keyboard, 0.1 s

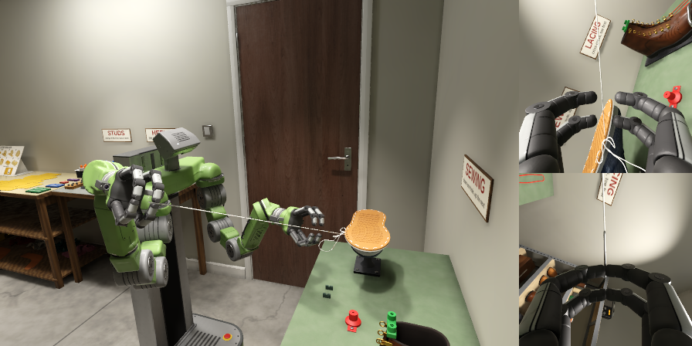R -207 177 533, 66 1 -75, 31 -91 26, 0, tips 18 -6 130, 18 6 131, -18 6 130, -18 -6 130. L 161 415 897, 66 0 -75, -26 94 -23, 22, tips 19 19 131, 18 -19 131, -18 -19 131, -18 19 131. Base. Camera 1444, -1 24 97, 100 5 0

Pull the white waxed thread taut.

R> a11 r7 s10 L> d6 r1 s8
